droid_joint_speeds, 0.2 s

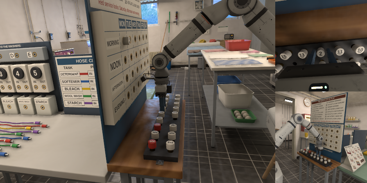R joints -5 36 94 1 50 -1, 628 55 895, -1 1 -100, 11 -99 -1, 37. Torso joints 462. Camera 400 917 1249, 36 -89 -28, -93 -36 -7

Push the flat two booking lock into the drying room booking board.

[0.00, 0.01, -0.01, 0.00, 0.01, 0.00, 1.00, 0.000]
